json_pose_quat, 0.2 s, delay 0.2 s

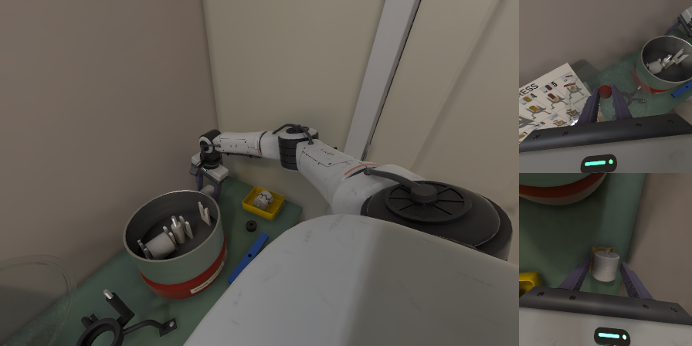R 608 -495 37, 26 -1 -96, 96 -3 26, 72. L 471 46 317, 54 -26 -80, -43 -90 0, 28. Base. Camera 115 -74 599, 41 -68 -60, -86 -52 0
{"right": {"position": [0.608, -0.495, 0.037], "rotation": [0.095, 0.710, 0.691, 0.094], "gripper": 0.072}, "left": {"position": [0.471, 0.046, 0.317], "rotation": [0.070, 0.927, -0.207, 0.306], "gripper": 0.028}, "base": [0.000, 0.000, 0.000]}

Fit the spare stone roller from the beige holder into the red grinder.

{"right": {"gripper": 0.045}, "left": {"gripper": 0.000}}
